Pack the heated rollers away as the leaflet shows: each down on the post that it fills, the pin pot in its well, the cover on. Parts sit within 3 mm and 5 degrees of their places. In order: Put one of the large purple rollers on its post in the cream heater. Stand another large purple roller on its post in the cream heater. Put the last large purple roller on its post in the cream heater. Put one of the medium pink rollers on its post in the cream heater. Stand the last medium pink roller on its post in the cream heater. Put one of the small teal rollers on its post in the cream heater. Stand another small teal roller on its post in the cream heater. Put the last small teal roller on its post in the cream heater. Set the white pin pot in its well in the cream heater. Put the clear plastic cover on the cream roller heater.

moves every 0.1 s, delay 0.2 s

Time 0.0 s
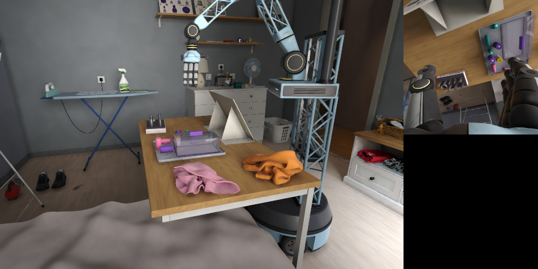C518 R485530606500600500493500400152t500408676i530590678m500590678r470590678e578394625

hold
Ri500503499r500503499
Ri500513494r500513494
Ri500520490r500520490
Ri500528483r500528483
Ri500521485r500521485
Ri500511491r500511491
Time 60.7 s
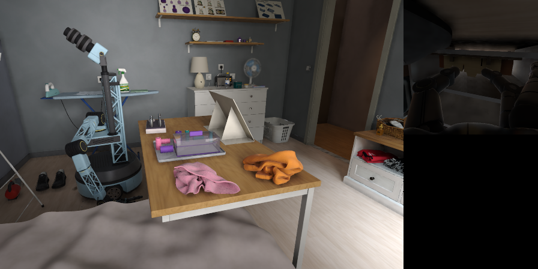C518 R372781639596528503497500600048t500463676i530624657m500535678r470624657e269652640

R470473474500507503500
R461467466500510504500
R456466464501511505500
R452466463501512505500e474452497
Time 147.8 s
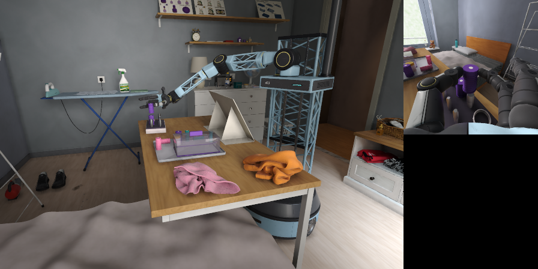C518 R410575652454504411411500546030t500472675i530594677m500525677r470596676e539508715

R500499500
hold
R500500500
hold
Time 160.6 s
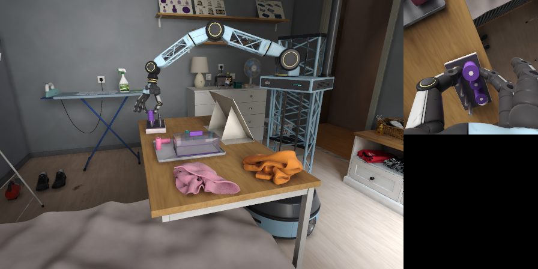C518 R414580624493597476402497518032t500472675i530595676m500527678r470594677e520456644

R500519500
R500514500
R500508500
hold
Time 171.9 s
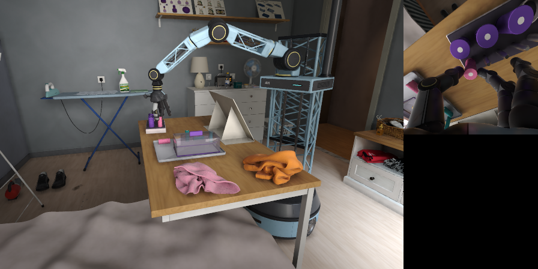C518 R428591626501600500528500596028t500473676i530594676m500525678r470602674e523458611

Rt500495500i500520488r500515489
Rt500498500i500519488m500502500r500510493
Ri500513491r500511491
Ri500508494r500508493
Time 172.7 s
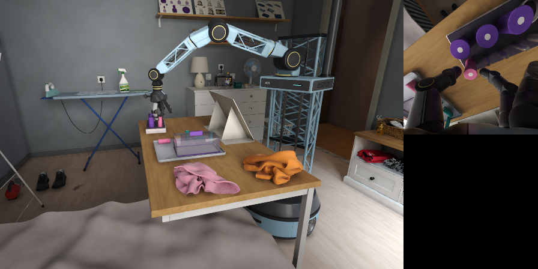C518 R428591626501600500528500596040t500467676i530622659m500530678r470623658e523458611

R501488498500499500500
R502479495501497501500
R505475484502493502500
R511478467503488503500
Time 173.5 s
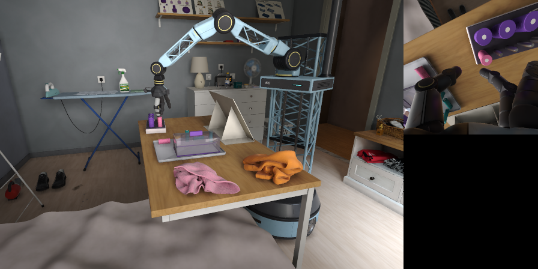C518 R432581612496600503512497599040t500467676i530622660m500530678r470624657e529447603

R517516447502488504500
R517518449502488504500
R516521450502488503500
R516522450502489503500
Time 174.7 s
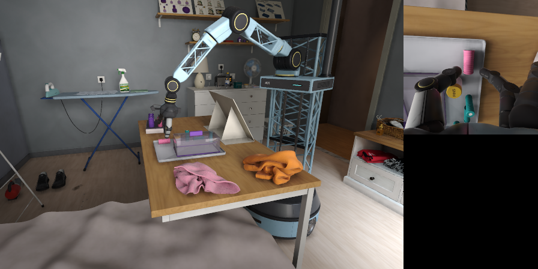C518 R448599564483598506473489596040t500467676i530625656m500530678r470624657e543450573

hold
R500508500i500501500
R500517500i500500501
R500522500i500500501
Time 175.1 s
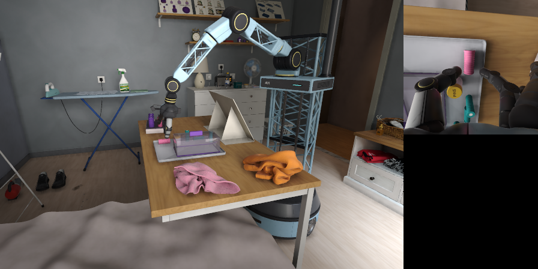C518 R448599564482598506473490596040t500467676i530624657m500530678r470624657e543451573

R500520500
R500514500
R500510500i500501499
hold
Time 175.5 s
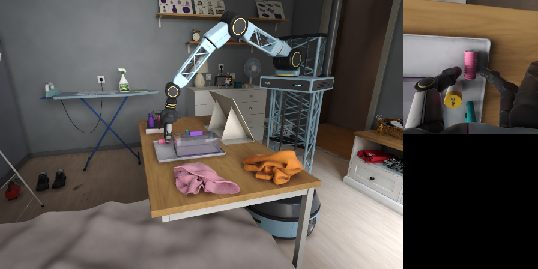C518 R448607564483598506473490596040t500467676i530624658m500530678r470624657e541456572

R501502501
hold
hold
hold
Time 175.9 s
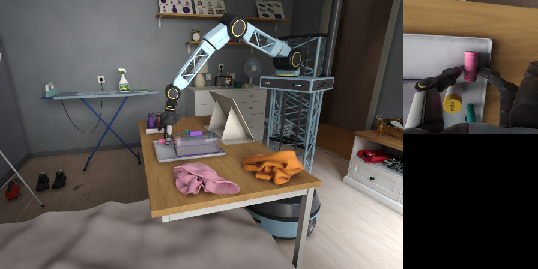C518 R448609564483598506473490596040t500467676i530623658m500530678r470624657e540458572

Rt500504500m500496500
Rt500507500m500493500
Rt500510500m500490500
Rt500505500m500495500
Rt500502500m500499500
Rt500504498i500500499m500492497r500498502
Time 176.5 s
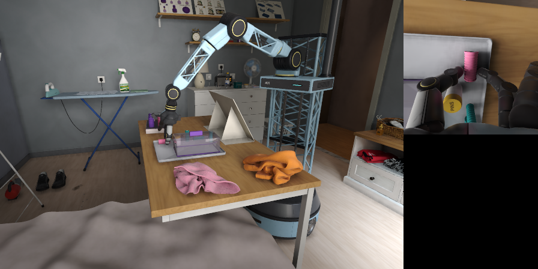C518 R448609564483598506473490596028t500473676i530623658m500524678r470624657e540458572

Rt500509497i500496503m500484494r500494505
Rt500513495i500493506m500478491r500493506
R500496500i500493505r500492506
R500490500t500513496i500494504m500480493r500492506
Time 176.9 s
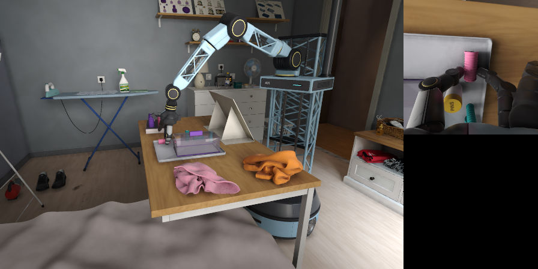C518 R448609564483598506473490596025t500474676i530620662m500523678r470622659e540458572

R500485500500503499500i500495503r500492506
R500486502500508496500i500492505r500492505
R498488504501513493500i500492505r500492505
R496488508501516491500i500492505r500492505
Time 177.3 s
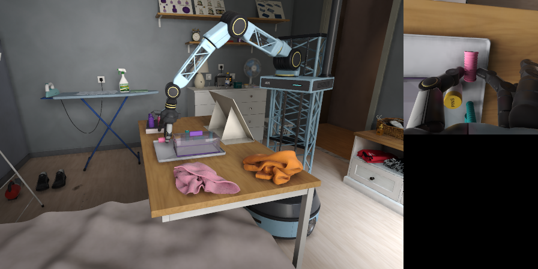C518 R449606564483598506474490596024t500475676i530611668m500522678r470613666e541455572

R495486512501517490500i500494503r500492505
R495485516500518490500r500492504
R494485517499518489500i500497501r500494503
R494486518498518489500i500496502r500495502
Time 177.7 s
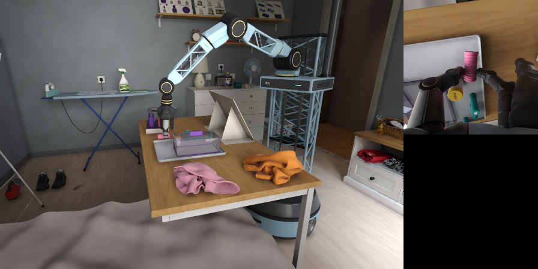C518 R448602566493599509490490599024t500475676i530603673m500522678r470604672e539458572

R494487520498518489500
R494486522497518490500t500513495i500496502r500497501
R493486522496518490500
R493486523496518490500
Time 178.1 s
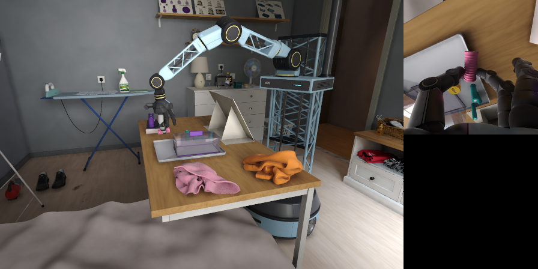C518 R446595574512599507517491598024t500475676i530597676m500522678r470596676e534463579

R493488525495518490500
R494487525495518491500
R494487526494518491500
R494488525493518491500
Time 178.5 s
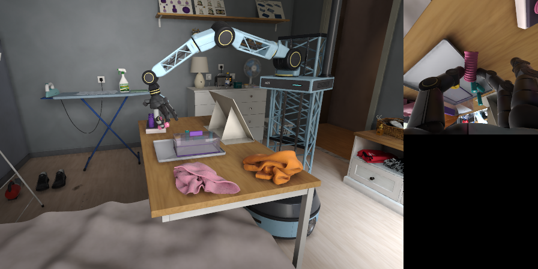C518 R443590582525597498540492591024t500475675i530595676m500523678r470594676e527466590

R494489526492518492500
R494488527492518492500
R494487527492518493500
R494489527492518493500
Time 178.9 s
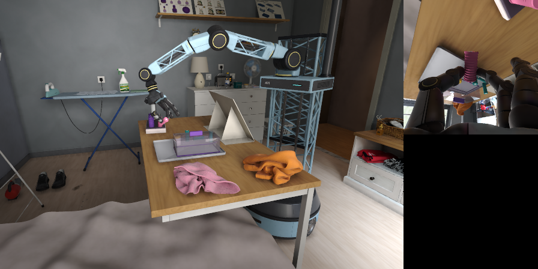C518 R441585592534592482561493579024t500475675i530595677m500523678r470594676e521469604

R494489527491518494500
R494489528491518494500
R495491522492514496500
R498496512
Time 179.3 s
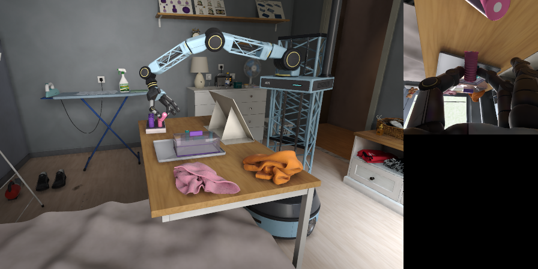C518 R438580602536586464578494562024t500475675i530595677m500523678r470594676e517470618

R500499502498502499500
hold
hold
hold
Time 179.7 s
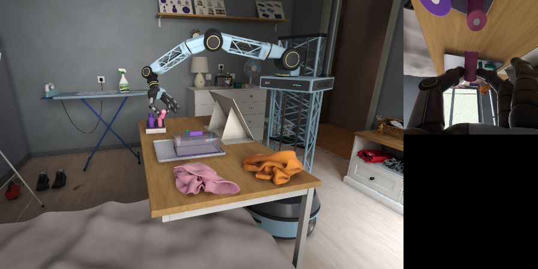C518 R437577608534582454585494552024t500475675i530595677m500523678r470594676e516470626

hold
R498496511497507499500
R496493522493514497500
R495490531490518496500
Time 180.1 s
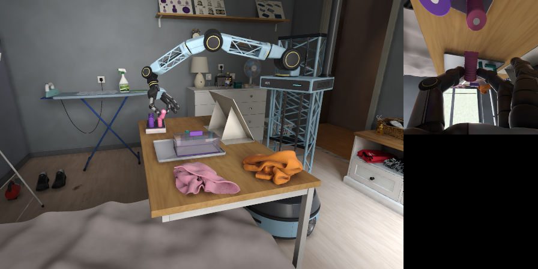C518 R437578608534582453585494552024t500475675i530595677m500523678r470594676e516470626

R495491530489518497500
R495492528489518498500
R495492529489518498500
R495493529489518498500
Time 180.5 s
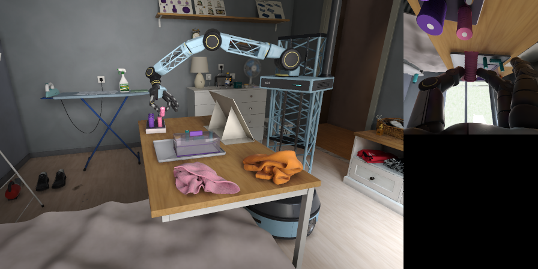C518 R435575616528575440593494536024t500475675i530595677m500523678r470594676e516468637

R495494529489519499500
R496494528489519500500
R496494530490518501500
R496496529490518502500
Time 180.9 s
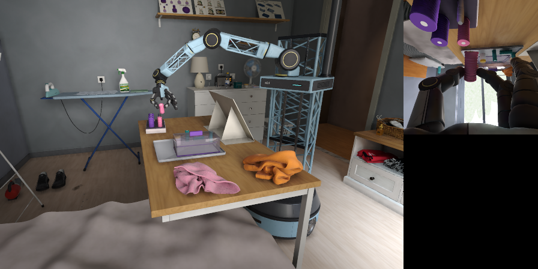C518 R432572626513565425599495513024t500475675i530595677m500523678r470594676e518465651

R496497529490518502500
R496498528489518503500
R496499529490518503500
R496501529490518504500
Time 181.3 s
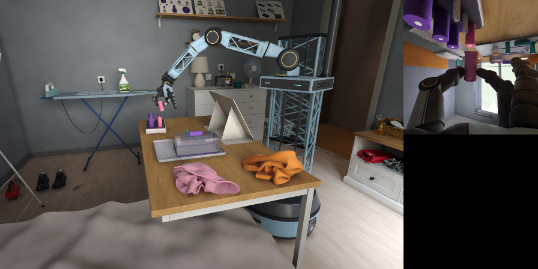C518 R429569639489552415599496485024t500475675i530595677m500523678r470594676e521461663

R496502529490518505500e508500527
R496504529490518506500e508502525
R495507528491518506500
R496510528491518506500
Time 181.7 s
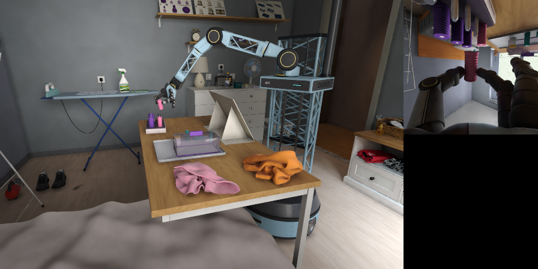C518 R427569649468541414593497464024t500475675i530595677m500523678r470594676e524460674

R496513528492518506500
R496516526493517506500
R496516521494515506500
R498516515496511505500
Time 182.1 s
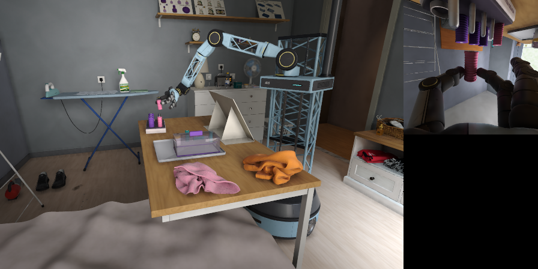C518 R424573662443525422580498440024t500475675i530595677m500523678r470594676e527463685

R499512510497507504500
R499507505
R500503502
R500500500500501500500
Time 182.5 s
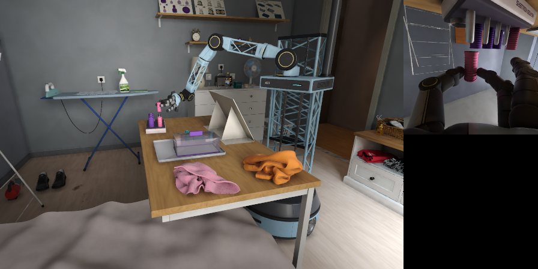C518 R422578668430517430570498429024t500475675i530595677m500523678r470594676e528469691

hold
R500499500
R500501501
R500503501500500502500
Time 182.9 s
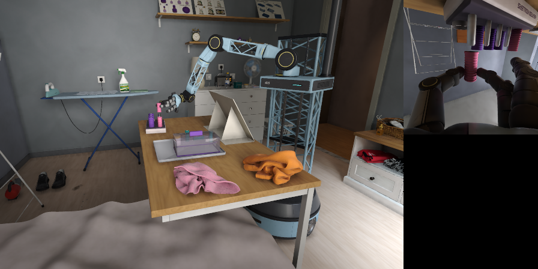C518 R422579669428515432569498427024t500475675i530595677m500523678r470594676e528470692

R500506500
R499508500499500502500
R499509500
R500510500
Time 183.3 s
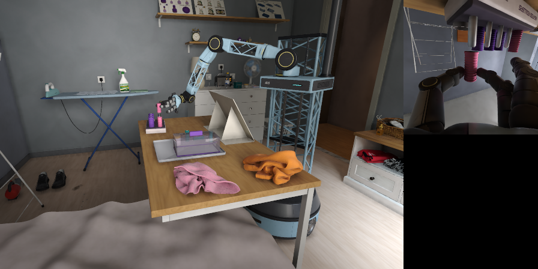C518 R422580670428514432569499427024t500475675i530595677m500523678r470594676e528472693

R500511500
R501516500e496514498
R501521500
R500523499
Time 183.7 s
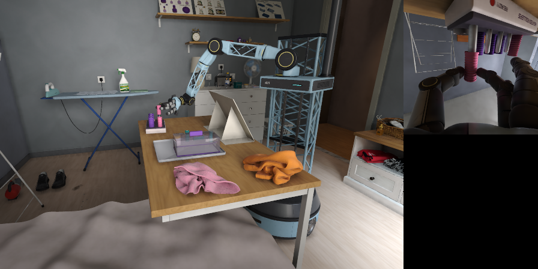C518 R422584670428513432569499427024t500475675i530595677m500523678r470594676e527476693

R500521500
R500516501
R501511500t500512496m500478492
hold
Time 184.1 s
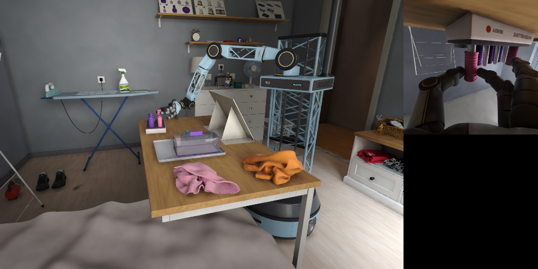C518 R422592669428513432569499427024t500475675i530595677m500523678r470594676e526484693

hold
hold
Rt500506498m500489496
R500501501t500501500m500500501
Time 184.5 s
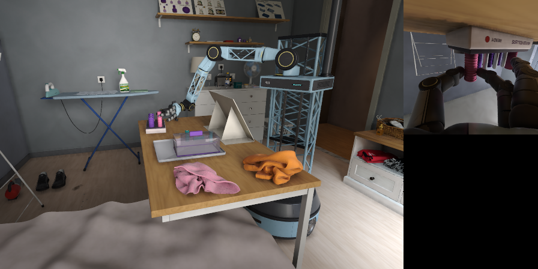C518 R422596669428513432569499427024t500475675i530595677m500523678r470594676e526487694

Rt500499500m500501500
hold
Rt500499500m500500499
Rt500498500
Rt500494500i500502499m500504500r500502499
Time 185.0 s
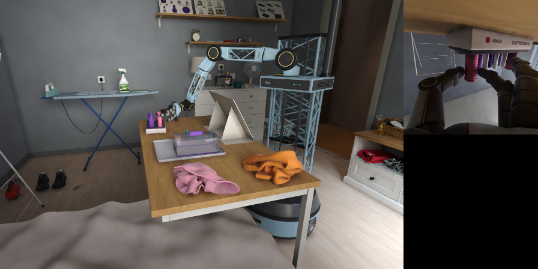C518 R422596670428513432569499427028t500474676i530595677m500525678r470594676e526487694

Rt500494500i500515491m500506499r500515492
Ri500519489r500520489
Ri500519488m500503500r500517490
Ri500516489m500501500r500514490
Ri500511491r500511491
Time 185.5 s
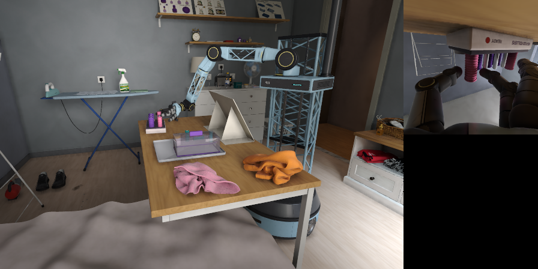C518 R422596670428513432569499427039t500468676i530610668m500531678r470610668e526487694

Ri500507494m500499500r500509493
hold
R500497499i500503497
R501494499
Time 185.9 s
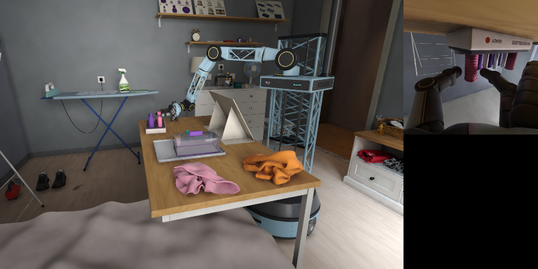C518 R422596670428513432569499427040t500468676i530620661m500531678r470623658e526487694

R501487499501498499500i500503497
R501479499503495497500i500503497
R502473495505491495500i500503497
R505471489508488493500i500503497e497464479
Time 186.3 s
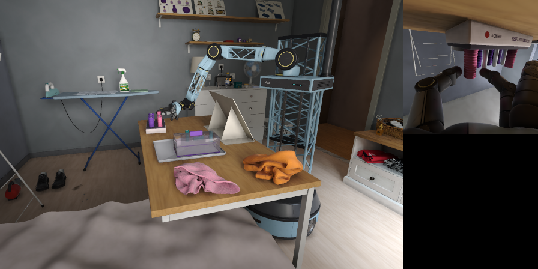C518 R422593669429514431570499428039t500468676i530619662m500530678r470624657e526485694

R508474484510486492500i500507494
R509478479511484491500i500507494
R511484477511484492500i500508493
R512487475512484493500i500503497
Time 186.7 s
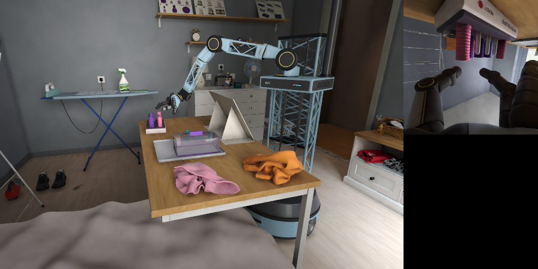C518 R425582665443528423580500440039t500468676i530620661m500530678r470624657e525472687

R514491473512484493500
R514493470513483493500
R514496470513483494500
R515497469513484495500
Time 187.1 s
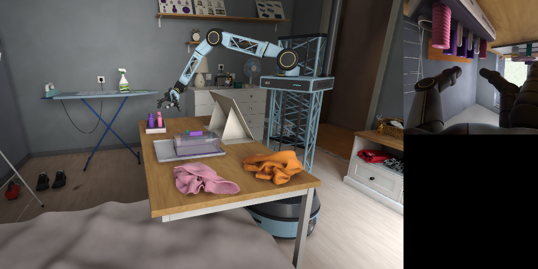C518 R431578655464545419591500459039t500467676i530625657m500530678r470624657e524461676

R516499468513484496500e495486459
R516500467513484497500
R516501466514484497500
R517502466514484498500
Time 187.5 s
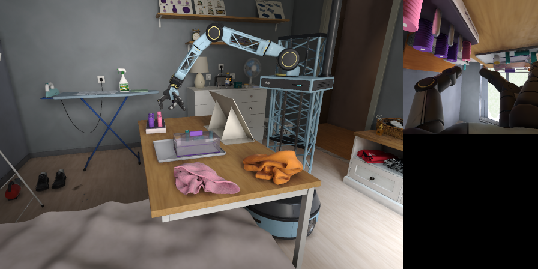C518 R438578643484561422598500480039t500467676i530625657m500530678r470624657e523455661

R518503465514484499500
R518504464514484499500
R518504464514484500500
R519505463514484501500
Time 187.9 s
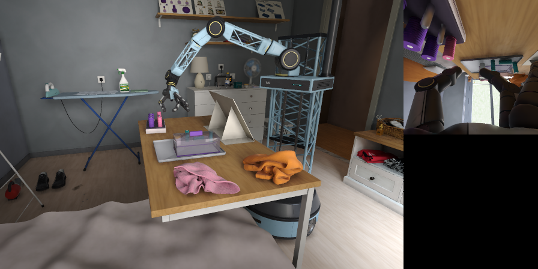C518 R445579630500574433600501501039t500467676i530625657m500530678r470624657e523449645

R519505463514484502500
R519506462514484502500
R519507462514484503500
R520507462514485503500
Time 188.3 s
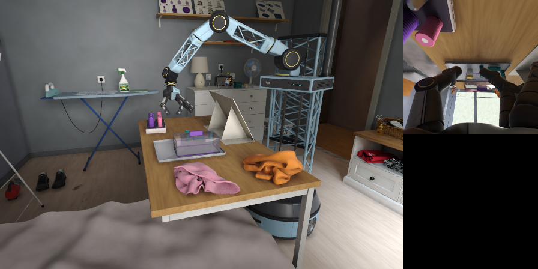C518 R453581616511586449597501523039t500467676i530625657m500530678r470624657e525444627

R521507462513485504500
R521507462513484505500
R521508462513484506500
R521508461512485507500
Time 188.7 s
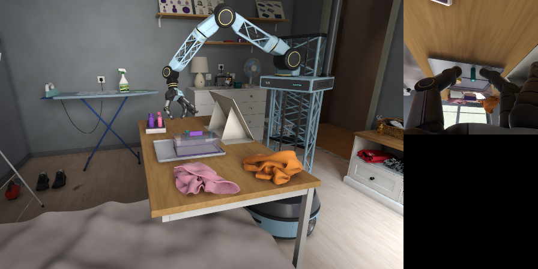C518 R461584602515594468590500543039t500467676i530625657m500530678r470624657e531439609

R522508460512485507500
R522507461511485508500
R521506463510485508500
R519505467509487508500
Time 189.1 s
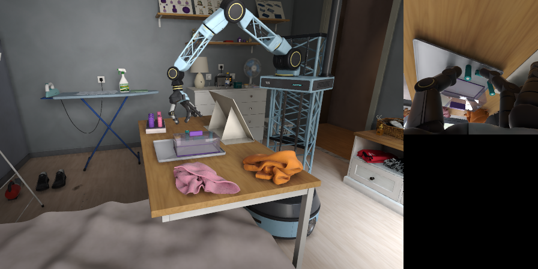C518 R469587589511598484580500560039t500467676i530625657m500530678r470624657e540436591

R515503474507490506500
R511502482505493504500
R506500490503496503500
R503500496
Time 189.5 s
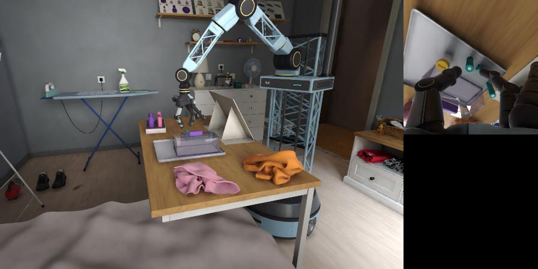C518 R477589576502600498567500574039t500467676i530625657m500530678r470624657e551433576

hold
hold
hold
hold
R500509500t500501500m500499500
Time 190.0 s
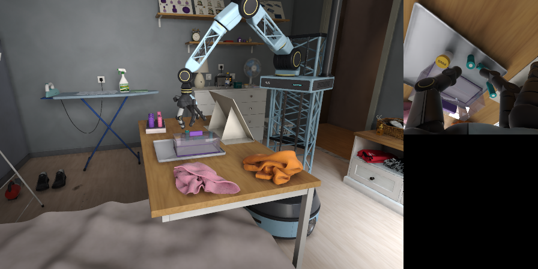C518 R478589574500600500565500576039t500467676i530625657m500530678r470624657e554433573

R500518500i500499501m500498500
R500524500t500506499i500496504m500491498r500497503
R500521500t500500501i500500501m500500501r500500499
R500516500500500500500t500505499i500498502m500493499r500499501
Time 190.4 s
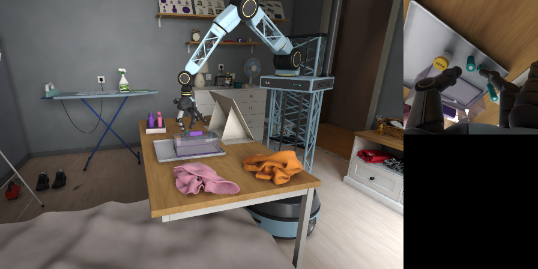C518 R478594574500600500565500576037t500468676i530625657m500529678r470624657e552435572

R500510500t500499500i500501498m500503501r500502498
R500505500r500504496
Ri500503497r500503497
Ri500503497r500503497
